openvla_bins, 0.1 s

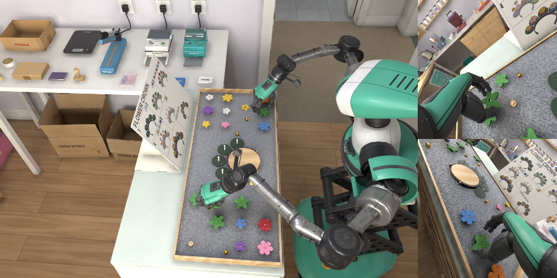R 240 -133 1599, 4 65 76, -87 39 -29, 46, tips 15 16 125, 24 77 126, 6 77 125, -10 40 66, -21 39 60. L 13 220 1273, 5 65 76, 100 -1 -6, 34, tips 15 -23 124, 24 -74 126, 6 -70 125, -10 -42 56, -22 -41 51. Base. Camera 1190, -5 -65 -76

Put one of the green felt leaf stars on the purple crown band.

128 128 128 128 128 128 122 128 128 128 128 128 128 128 128 128 128 128 128 128 128 128 138 115 138 129 134 136 51 128 128 128 128 128 128 128 128 128 128 127 128 128 128 128 128 128 128
